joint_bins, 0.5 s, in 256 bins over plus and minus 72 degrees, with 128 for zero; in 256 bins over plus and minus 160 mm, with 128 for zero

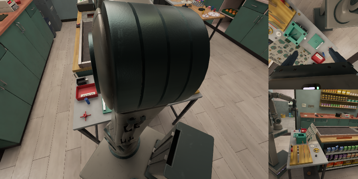R joints 15 -14 -33 116 -8 76 -45, 236 -254 422, 0 0 -100, 0 100 0, 110. Torso joints 568. Base. Head -62 53. Camera -42 85 768, 28 -53 -80, -89 -46 0

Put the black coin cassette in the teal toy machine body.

124 138 127 128 133 118 122 183 128 128 128 128 128 128
